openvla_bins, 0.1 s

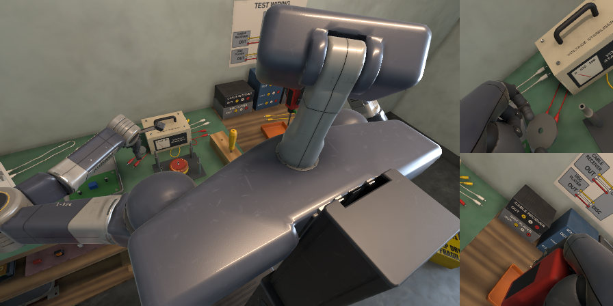R 241 -215 862, -7 68 73, -49 -66 57, 36, tips 16 13 124, 20 65 127, 4 64 126, -13 54 121, -28 56 109. L -343 -5 837, -8 67 73, 44 69 -58, 22, tips 16 -21 107, 17 -71 108, 6 -45 63, -10 -43 56, -22 -42 51. Base. Camera 789, 8 -68 -73

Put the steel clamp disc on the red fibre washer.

128 128 128 128 128 128 55 128 128 128 128 128 128 128 128 128 128 128 128 128 128 128 144 125 133 128 128 128 19 128 128 128 128 128 128 128 128 128 128 128 128 128 128 128 128 128 128
